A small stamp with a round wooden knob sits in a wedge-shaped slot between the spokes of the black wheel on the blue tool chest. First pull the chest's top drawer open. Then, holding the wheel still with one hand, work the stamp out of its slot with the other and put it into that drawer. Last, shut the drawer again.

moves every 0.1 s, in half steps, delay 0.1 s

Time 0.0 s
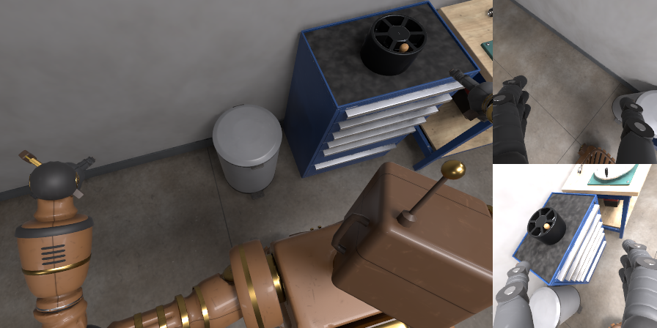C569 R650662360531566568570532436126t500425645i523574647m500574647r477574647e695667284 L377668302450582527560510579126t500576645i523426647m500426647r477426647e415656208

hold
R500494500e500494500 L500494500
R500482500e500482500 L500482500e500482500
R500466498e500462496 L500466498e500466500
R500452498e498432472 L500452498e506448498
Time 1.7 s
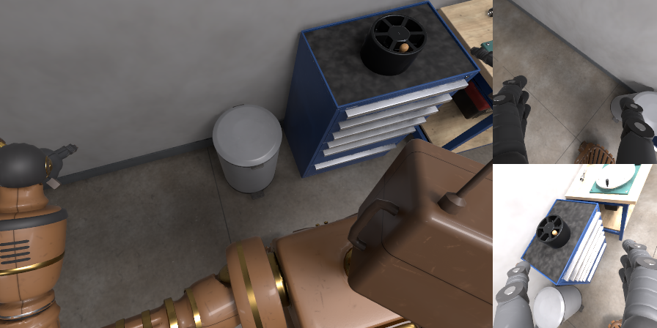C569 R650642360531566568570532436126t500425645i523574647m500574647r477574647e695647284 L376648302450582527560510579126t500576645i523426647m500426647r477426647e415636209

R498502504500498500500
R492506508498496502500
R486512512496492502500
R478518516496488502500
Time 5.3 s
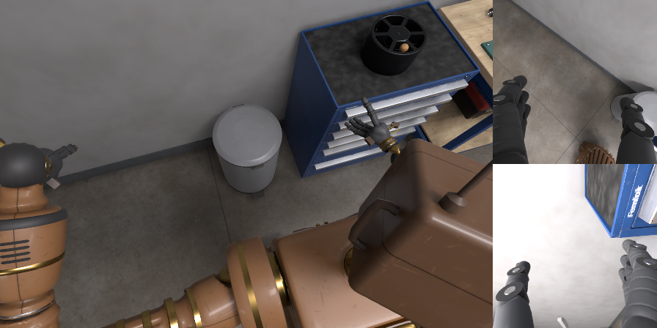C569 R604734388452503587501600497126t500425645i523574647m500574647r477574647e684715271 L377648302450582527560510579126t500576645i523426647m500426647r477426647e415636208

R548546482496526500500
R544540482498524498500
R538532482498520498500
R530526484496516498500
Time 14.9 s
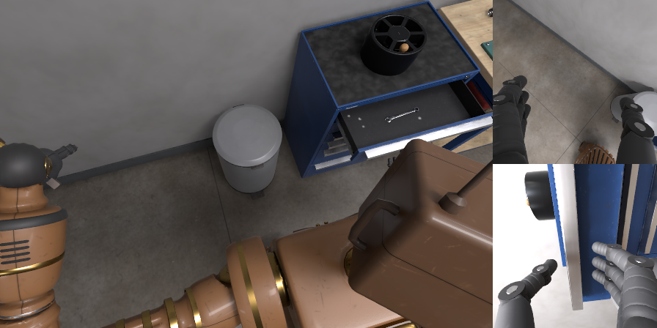C569 R650766356473506596502600494050t500465645i523533646m500533646r477533646e693693258 L376648302450582527560510579126t500576645i523426647m500426647r477426647e415636209

Rt500475504i500546497m500528503r500546497
Rt500466500i500557486m500535500r500557486
Rt500469497i500541486m500529497r500541486
Rt500479496i500527485r500527485
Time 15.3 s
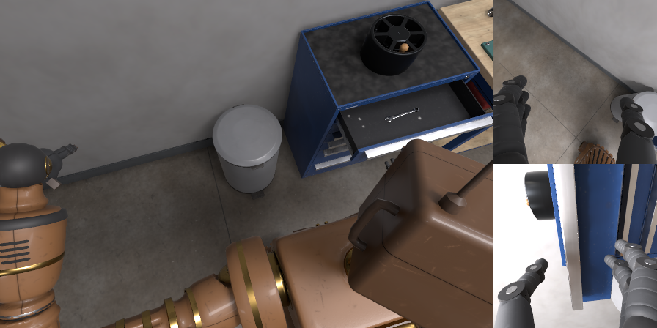C569 R650766356473506596502600494106t500440649i523583642m500563650r477583642e693693258 L376648302450582527560510579126t500576645i523426647m500426647r477426647e415636209

Ri500513491r500513490
Rt500495498i500508494m500502499r500508494
Rt500499499m500500499
R500496494502502504500t500508500m500491500
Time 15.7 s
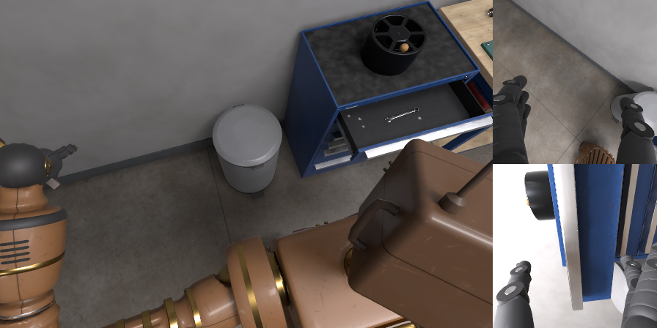C569 R650766356473506596502600494126t500425645i523602630m500574647r477602630e693693258 L376648302450582527560510579126t500576645i523426647m500426647r477426647e415636209

R500490488504506512500t500511500m500488500
R500484480508508520500t500511500m500488500
R502478472512510528500t500509499m500489499
R502476470514512532500t500507499m500489500 L502498496
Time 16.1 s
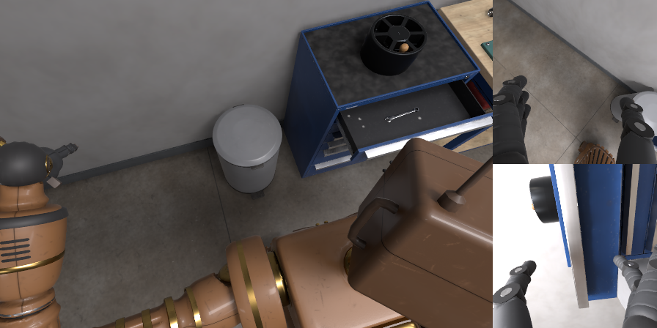C569 R651764353478500598491600498107t500436646i523602629m500561647r477603629e691696251 L377648302450582527560511579126t500576645i523426647m500426647r477426647e415636209

R500474474514512532500t500506499m500489500 L500500498
R498474476514512532500t500506499m500488500
R498472476512512532500t500507500m500488500
R500470476512512532500t500508500m500488500
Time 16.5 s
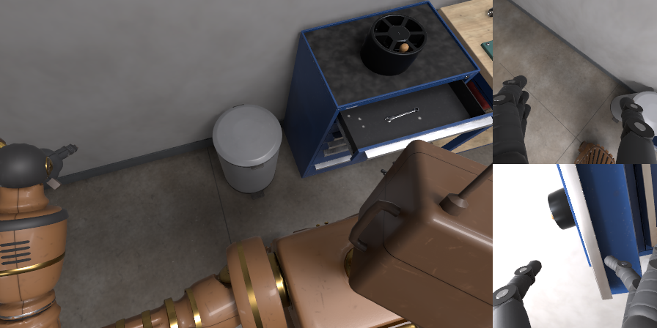C569 R651758347489485598467594510086t500443645i523603629m500547647r477602629e686701242 L377648302450582527560510579126t500576645i523426647m500426647r477426647e414637209

R502468478512512532500t500509500m500488500
R502468482514512532500t500509500m500488500
R500466484512510532500t500509500m500488500
R500464490512510532500t500509500m500495500
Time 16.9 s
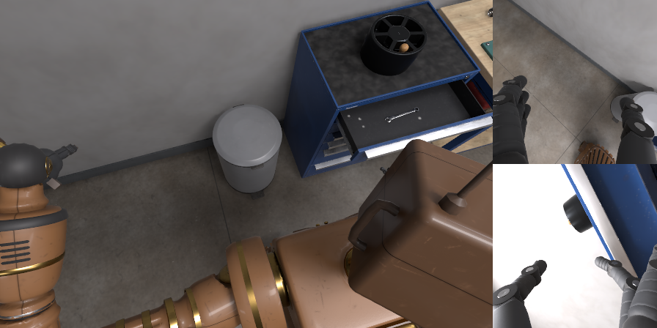C569 R651751343503475597447582522064t500452645i523603629m500533647r477602629e683704236 L377648302450582527560510579126t500576645i523426647m500426647r477426647e414636209

R498464494512510532500t500509500m500495500
R498464498512510534500t500511500m500497500
R498464504510510534500t500512500 L500498500
R498464510510510534500t500512500
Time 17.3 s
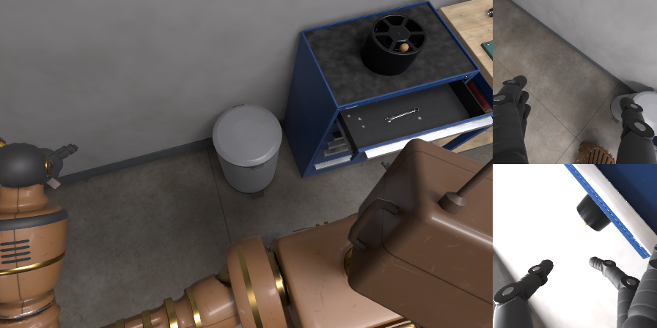C569 R651743342517469594430564533047t500462645i523603629m500527647r477602629e680707233 L377648302450582527560510579126t500576645i523426647m500426647r477426647e415636209

R498464514510510534500t500503499m500493498
R498466518512508532500t500509497i500497502m500482494r500497502
R496470524512508532500t500504499i500499500m500496499r500500499
R496472530510510534500t500511498i500497502m500491498r500498501
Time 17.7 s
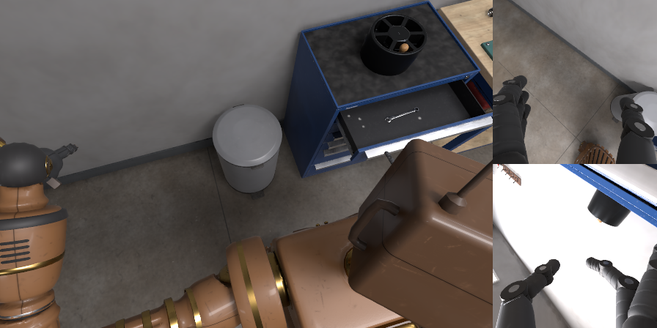C569 R651735345531468589420542543027t500471644i523601631m500516644r477601631e677712234 L377648302450582527560510579126t500576645i523426647m500426647r477426647e415636209

R496474532508510534500t500500501i500502498m500511503r500503498
R496478536508510534500r500502499
R496480540510510534500
R496480544510508534500
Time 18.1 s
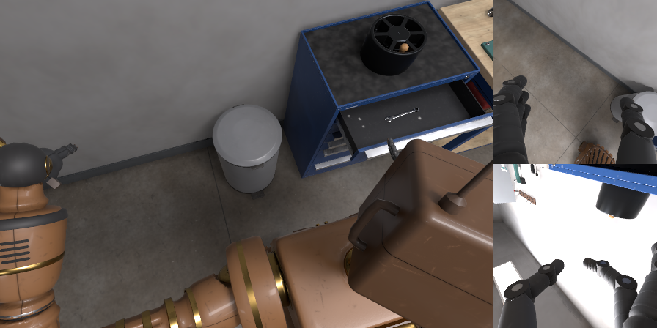C569 R650730353546472584416516551032t500474644i523601630m500523646r477603629e669723237 L377648302450582527560510579126t500576645i523426647m500426647r477426647e415636209

R496482546508508534500
R496484548508510534500i500501500
R496486548508510534500
R494486550510508534500
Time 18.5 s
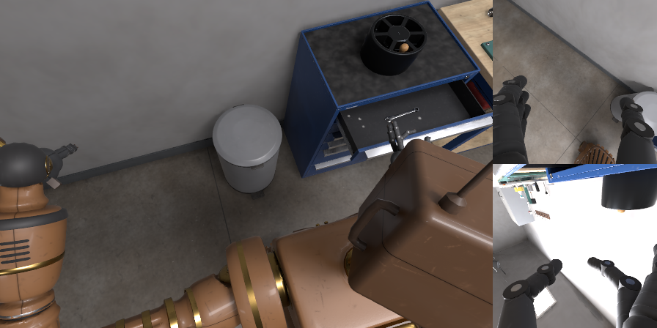C569 R650727363558479578419491558035t500473645i523603629m500526646r477603629e660735246 L377648302450582527560510579126t500576645i523426647m500426647r477426647e415636209

R494486552510508534500
R494488552508508534500
R494488554506508534500
R494488554508510534500
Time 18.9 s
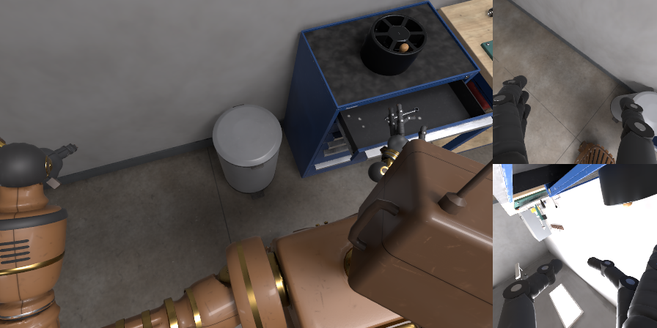C569 R649724374567490573428467561035t500473645i523603629m500526646r477603629e650745260 L377648302450582527560510579126t500576645i523426647m500426647r477426647e415636209

R492488554508510534500
R490488554508508534500
R490488556506508536500
R492488556506510536500
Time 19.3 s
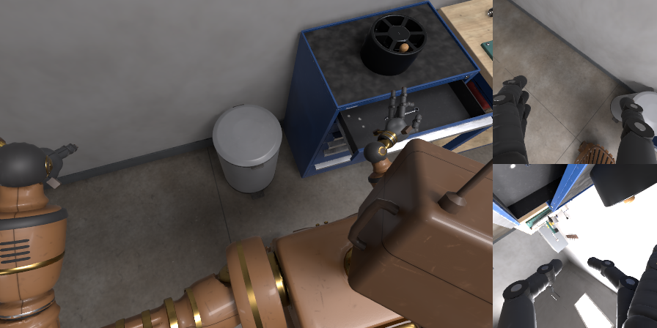C569 R647722386573504568444446563035t500473645i523603629m500526646r477603629e640749277 L376648302450582527560510579126t500576645i523426647m500426647r477426647e415636209

R492488556506510534500
R490488556506510534500
R488488556506510534500
R488488556506510534500
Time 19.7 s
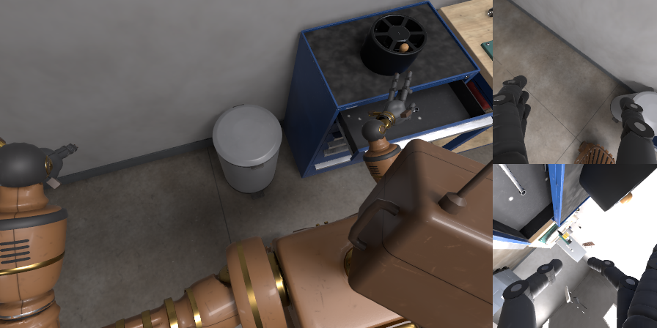C569 R645720399575520562466431564035t500473645i523603629m500526646r477603629e631748296 L377648302450582527560510579126t500576645i523426647m500426647r477426647e415636209

R490488556506508536500
R490488556506508536500
R490486556504510534500
R488486556504510534500
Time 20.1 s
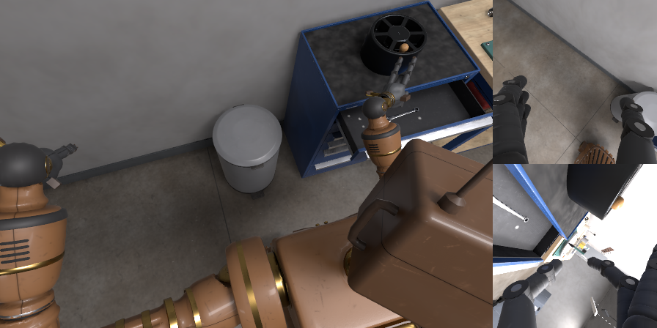C569 R643718411572537558490422562035t500473645i523603629m500526646r477603629e626742313 L377648302450582527560510579126t500576645i523426647m500426647r477426647e415636209

R488486556504510536500
R488486554504510536500
R490486554504512534500
R492488556504512534500
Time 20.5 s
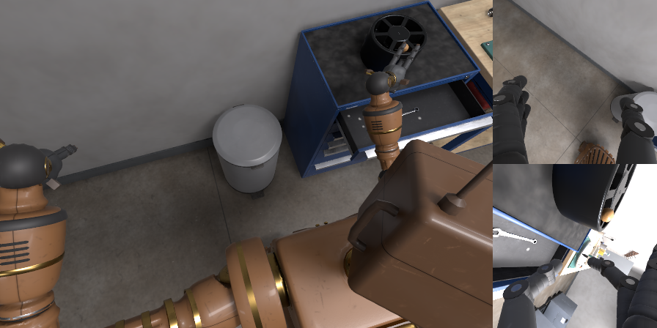C569 R640716424565554554516421559035t500473645i523603629m500526646r477603629e623733327 L376648302450582527560510579126t500576645i523426647m500426647r477426647e415635208

R490486558504510536500
R488486554504510536500 L500500498
R486484552504510534500
R486484552504510534500
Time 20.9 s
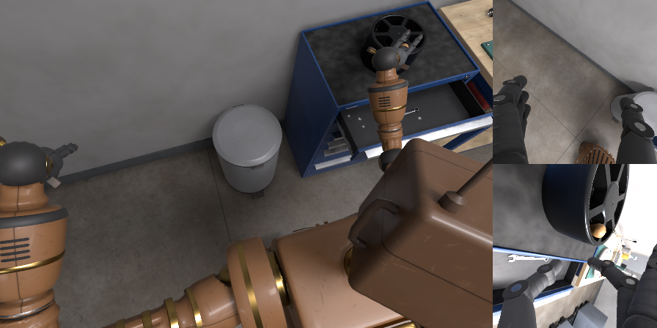C569 R638714436554568550541427555035t500473645i523603629m500526646r477603629e621721339 L377648302450582527560510579126t500576645i523426647m500426647r477426647e415635208

R486484552504510536500 L500498496
R488486552504510536500
R488486552504510534500
R488486550504510534500 L500500500
